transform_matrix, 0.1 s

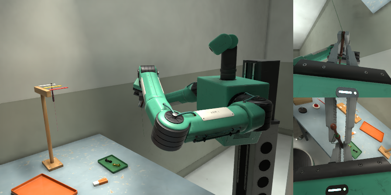R 470 -120 275, 30 80 -52, 92 -10 39, 8. L 458 -112 312, 0 -71 -70, 86 -35 36, 20. Base. Camera 608 962 562, -15 -96 -22, -99 16 -3
right matrix: -0.260 0.916 0.305 0.470 0.597 -0.095 0.796 -0.120 0.759 0.389 -0.523 0.275; gripper: 0.008
left matrix: 0.503 0.864 0.000 0.458 0.608 -0.354 -0.710 -0.112 -0.614 0.357 -0.704 0.312; gripper: 0.020
base: 0.000 0.000 0.000

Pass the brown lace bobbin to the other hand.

right matrix: -0.261 0.916 0.305 0.470 0.598 -0.095 0.796 -0.121 0.758 0.390 -0.523 0.275; gripper: 0.000
left matrix: 0.504 0.864 0.001 0.458 0.608 -0.354 -0.711 -0.112 -0.614 0.359 -0.703 0.312; gripper: 0.035
